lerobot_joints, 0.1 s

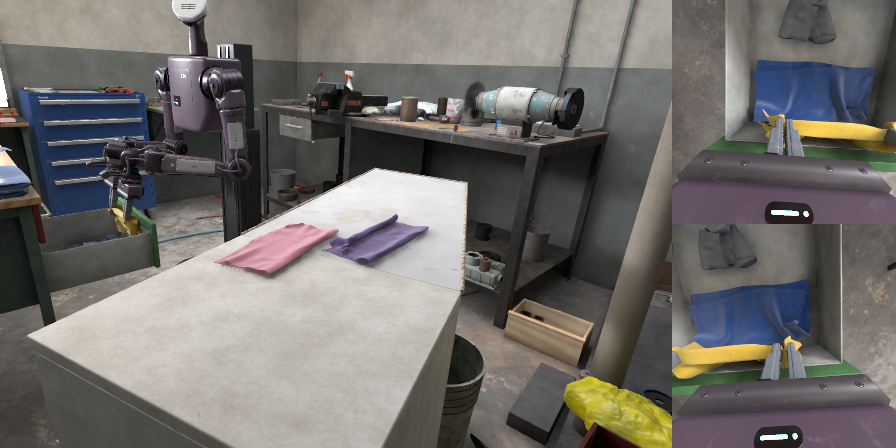R joints -6 9 -22 110 -31 -90 58, 404 -91 648, 21 -2 -98, -7 -100 0, 9. L joints -5 8 -25 109 -18 -89 41, 415 77 648, 21 -2 -98, -6 -100 0, 3. Torso joints 606. Base. Camera 915 1586 1160, -68 -65 -34, -70 71 4
{"right_j1.pos": -6.3, "right_j2.pos": 8.5, "right_j3.pos": -21.9, "right_j4.pos": 110.4, "right_j5.pos": -31.1, "right_j6.pos": -90.4, "right_j7.pos": 58.2, "right_grip.pos": 9, "left_j1.pos": -5.1, "left_j2.pos": 7.8, "left_j3.pos": -24.8, "left_j4.pos": 108.9, "left_j5.pos": -18.0, "left_j6.pos": -89.1, "left_j7.pos": 40.6, "left_grip.pos": 3, "t1.pos": 605.5, "forward.pos": 0.0, "left.pos": 0.0, "turn_left.pos": 0.0}

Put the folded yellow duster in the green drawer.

{"right_j1.pos": -5.6, "right_j2.pos": 7.7, "right_j3.pos": -21.2, "right_j4.pos": 107.9, "right_j5.pos": -31.2, "right_j6.pos": -89.4, "right_j7.pos": 57.3, "right_grip.pos": 5, "left_j1.pos": -4.0, "left_j2.pos": 6.9, "left_j3.pos": -24.5, "left_j4.pos": 106.2, "left_j5.pos": -18.1, "left_j6.pos": -88.9, "left_j7.pos": 40.0, "left_grip.pos": 2, "t1.pos": 605.5, "forward.pos": -0.1, "left.pos": 0.0, "turn_left.pos": 0.0}
